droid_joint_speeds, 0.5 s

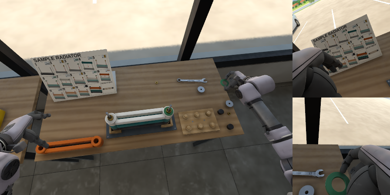R joints -3 49 90 35 -50 56, 493 -576 177, 21 27 -94, 73 -69 -4, 27, tips 15 17 109, 23 75 110, 5 45 63, -12 42 56, -27 39 52. L joints 6 36 136 38 -93 33, 450 311 336, 0 -20 -98, -100 0 0, 96, tips 15 12 123, 26 -105 124, 5 -106 125, -16 -106 122, -40 -102 103. Torso joints 602. Base. Head -17 64. Camera 219 -18 874, 42 -13 -90, -30 -96 0

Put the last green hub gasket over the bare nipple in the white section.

[0.25, 0.18, 0.20, 0.04, -0.40, 0.40, 0.87, 0.000, 0.000, 0.000, 0.000, 0.000, 0.000, 0.000, 0.000, 0.000, 0.000, 0.000, 0.000, -0.001, 0.002, -0.002, 0.00, 0.00, 0.00, 0.00, 0.00, 0.00, 0.00, 0.000, 0.000, 0.000, 0.000, 0.000, 0.000, 0.000, 0.000, 0.000, 0.000, 0.000, 0.000, 0.000, 0.000, 0.000, 0.000, 0.000, 0.000, 0.000, 0.00, 0.00]
